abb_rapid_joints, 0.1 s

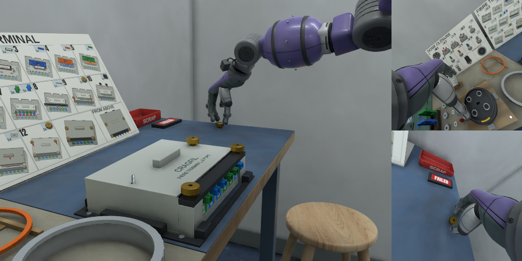R joints 33 45 -15 67 29 -50 32, 503 -504 29, 0 0 -100, 86 -51 0, 30, tips 14 24 124, 24 69 125, 7 69 125, -10 40 66. L joints 64 91 -57 125 62 -54 43, 411 353 255, 0 0 -100, -100 0 0, 96, tips 15 12 123, 21 -106 124, 4 -106 125, -13 -107 122. Torso joints 511. Base. Camera 156 400 245, 41 -88 -25, -91 -42 -1
T_ROB_R: MoveAbsJ [32.9,45.2,-14.7,66.9,28.7,-49.9,32.0], vmax, fine, tool0;
T_ROB_R: g_MoveTo 29.6;
T_ROB_R: Set_thumb [14.4,24.4,124.4];
T_ROB_R: Set_index [23.7,69.0,125.5];
T_ROB_R: Set_middle [6.7,69.0,125.3];
T_ROB_R: Set_ring [-10.2,40.4,66.0];
T_ROB_L: MoveAbsJ [64.0,90.7,-57.3,124.6,61.5,-54.5,43.4], vmax, fine, tool0;
T_ROB_L: g_MoveTo 96.0;
T_ROB_L: Set_thumb [15.0,12.0,123.1];
T_ROB_L: Set_index [21.1,-105.7,124.2];
T_ROB_L: Set_middle [3.9,-106.2,125.3];
T_ROB_L: Set_ring [-12.6,-106.9,121.5];
Set_torso [511.3];
Set_base [0.0,0.0,0.0];

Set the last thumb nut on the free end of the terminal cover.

T_ROB_R: MoveAbsJ [33.1,44.7,-14.9,65.7,28.4,-48.9,31.7], vmax, fine, tool0;
T_ROB_R: g_MoveTo 29.8;
T_ROB_R: Set_thumb [14.5,24.3,124.4];
T_ROB_R: Set_index [23.7,69.3,125.5];
T_ROB_R: Set_middle [6.2,69.0,125.3];
T_ROB_R: Set_ring [-10.2,40.4,66.1];
Set_base [0.0,-0.2,0.0];
